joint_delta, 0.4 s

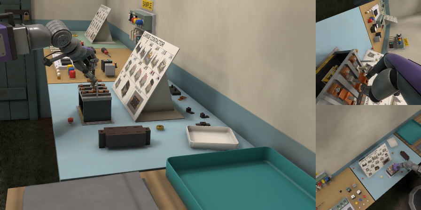R joints -42 95 21 25 -50 -84, 496 471 141, 57 15 -80, -26 97 0, 0, tips 15 36 122, 16 63 122, 7 33 73, -8 29 66, -17 31 59. Torso joints 618. Base. Camera 803 -714 479, -6 94 -34, 100 8 5

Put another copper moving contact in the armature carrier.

R500490500503507497501t500507498i501494499m500500500r499500499l501500501 B500500500
